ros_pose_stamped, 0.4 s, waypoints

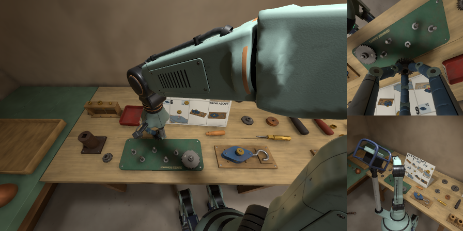R 328 210 134, 0 0 -100, 93 35 0, 18, tips 0 -15 146, 15 8 146, -17 9 147. Base. Camera 66 196 557, 62 -12 -78, -19 -98 0
pose: {position: {x: 0.3275, y: 0.2099, z: 0.1337}, orientation: {x: -0.568, y: -0.823, z: 0.001, w: 0.001}}
gripper: {position: 0.0181}
thumb: {thumb_x: 0.0000, thumb_y: -0.0150, thumb_z: 0.1457}
index: {index_x: 0.0146, index_y: 0.0084, index_z: 0.1462}
middle: {middle_x: -0.0171, middle_y: 0.0090, middle_z: 0.1468}
base: {forward: 0.0000, left: 0.0000, turn_left: 0.000}

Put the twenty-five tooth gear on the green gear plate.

pose: {position: {x: 0.3278, y: 0.2097, z: 0.1341}, orientation: {x: -0.568, y: -0.823, z: 0.000, w: 0.001}}
gripper: {position: 0.0036}
thumb: {thumb_x: 0.0000, thumb_y: 0.0030, thumb_z: 0.1367}
index: {index_x: -0.0134, index_y: -0.0037, index_z: 0.1282}
middle: {middle_x: 0.0139, middle_y: -0.0050, middle_z: 0.1258}
base: {forward: -0.0009, left: -0.0481, turn_left: 0.071}
